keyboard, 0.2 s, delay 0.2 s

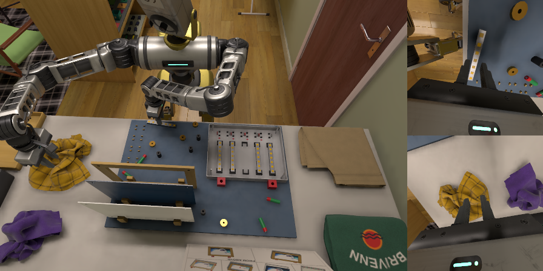R -517 735 346, 1 100 0, -6 0 -100, 24. L -195 867 611, 0 100 0, -19 0 -98, 24. Base. Camera 1726, 0 86 52, 100 0 0

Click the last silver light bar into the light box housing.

L> f5
